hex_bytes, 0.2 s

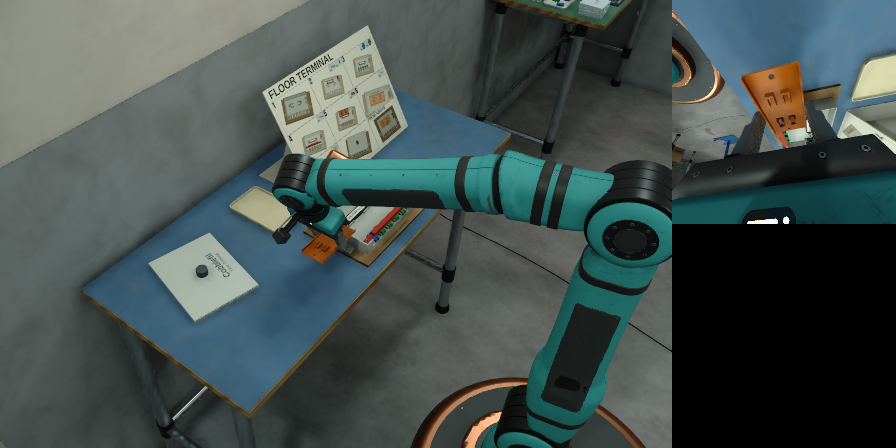R -16 915 933, 23 92 31, -81 0 59, 55. Camera 1010, 0 69 73, 100 0 0

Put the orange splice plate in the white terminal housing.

5A28AE90080E81081B93C
